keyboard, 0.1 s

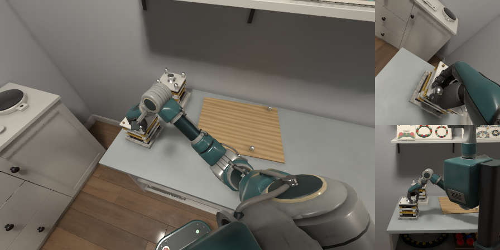R -192 527 369, 0 100 -1, -92 1 40, 14, tips 16 33 125, 21 62 126, 1 62 127, -10 40 66, -21 39 60. Base. Head -26 54. Camera 672, 0 81 59, 100 0 0

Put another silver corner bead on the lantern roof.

> a1 r6 w1 z22 thumb -1 -2 0 index 1 2 0 middle 1 2 0
